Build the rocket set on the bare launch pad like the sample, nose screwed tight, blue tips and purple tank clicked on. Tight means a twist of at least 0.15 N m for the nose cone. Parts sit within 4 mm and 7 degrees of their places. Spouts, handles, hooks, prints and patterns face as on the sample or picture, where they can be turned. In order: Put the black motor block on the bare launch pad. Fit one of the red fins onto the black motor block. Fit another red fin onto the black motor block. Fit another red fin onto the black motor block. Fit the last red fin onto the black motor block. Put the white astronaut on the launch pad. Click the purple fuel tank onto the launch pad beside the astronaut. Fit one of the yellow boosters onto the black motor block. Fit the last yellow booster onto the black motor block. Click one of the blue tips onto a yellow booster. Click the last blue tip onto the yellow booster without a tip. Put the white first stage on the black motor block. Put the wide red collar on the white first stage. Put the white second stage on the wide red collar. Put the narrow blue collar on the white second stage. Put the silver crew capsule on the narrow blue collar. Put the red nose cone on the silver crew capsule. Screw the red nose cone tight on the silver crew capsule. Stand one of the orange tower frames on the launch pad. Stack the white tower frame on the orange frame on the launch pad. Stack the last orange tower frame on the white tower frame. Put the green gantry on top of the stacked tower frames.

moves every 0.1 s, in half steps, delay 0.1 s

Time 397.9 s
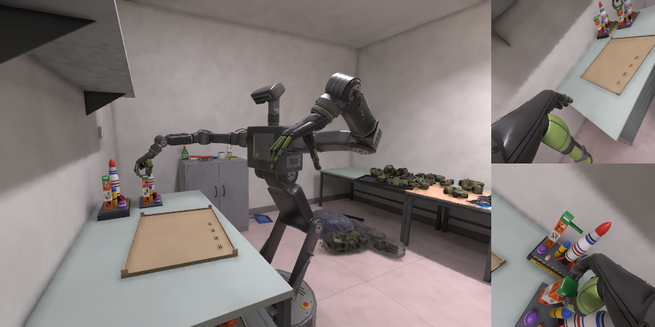C509 R349565575500600499409499458034t515521624i524570625m507570625r490542556l478542550e429514635 L535525396500600501600500498096t515512623i521394624m504394625r487393622l472396602e603509443

Rt500496500r500499504
Rr500497504l501498506
R502496500t500496500i500505500m500505500r500499506l501499503
R502486500t500492500i500508500m500508500l501498503
R506474499l501499503
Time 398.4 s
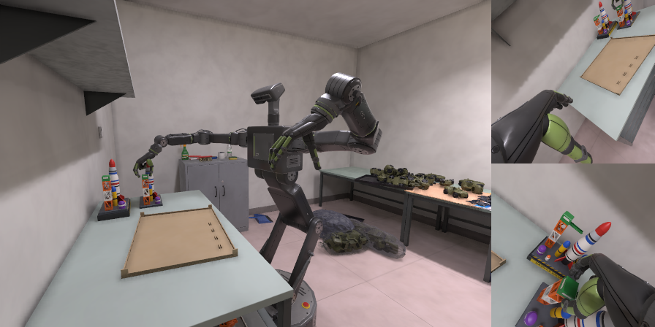C509 R349565575500600499409500459049t514515624i524579625m507579625r490540563l478540556e429514635 L535525397500600501600500498096t515512623i521394624m504394625r487393622l472396602e603509443

R515462495r500500502
R527452487
R544446476l500500501
R557444471e508480512
R566446465e506482509
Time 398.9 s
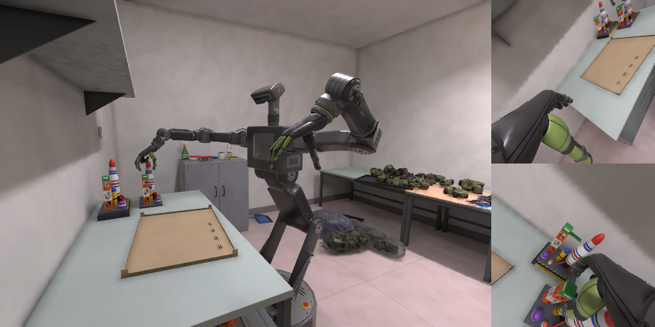C509 R357553570499600499409499458060t514509624i524584625m507584625r490540566l479539559e430511637 L535525397500600501600500498096t515512623i521394624m504394625r487393622l472396602e603509443

R569450463e505482505
R564458466e502484500
R555464472e499488496
R539472479e497492493
R525482489
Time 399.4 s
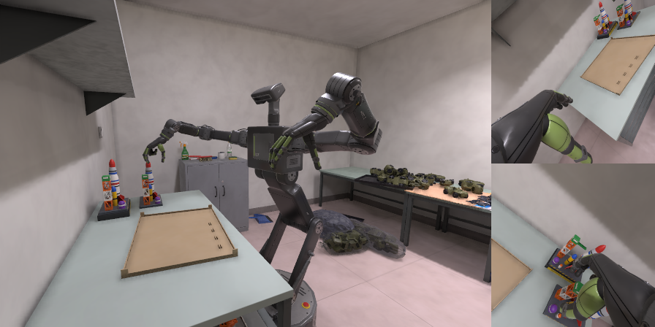C509 R373541561499600499409499459060t514509624i524584625m507584625r490540566l479539559e431507638 L535525396500600501600500498096t515512623i521394624m504394625r487393622l472396602e603509443

R511492496
hold
R502500502
hold
R502498502
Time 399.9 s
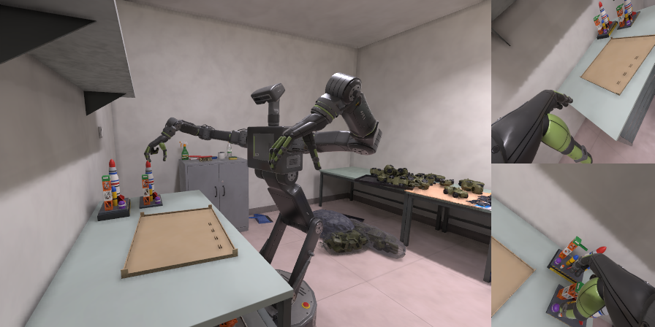C509 R375540560500600499409499458060t514509624i524584625m507584625r490540566l479539559e431506638 L535525396500600501600500498096t515512623i521394624m504394625r487393622l472396602e603509443

hold
hold
hold
hold
hold
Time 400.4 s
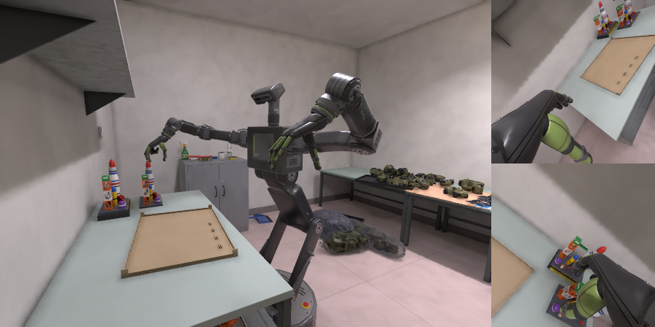C509 R375540560500600499409500458060t514509624i524584625m507584625r490540566l479539559e431506638 L535525396500600501600500498096t515512623i521394624m504394625r487393622l472396602e603509443

done
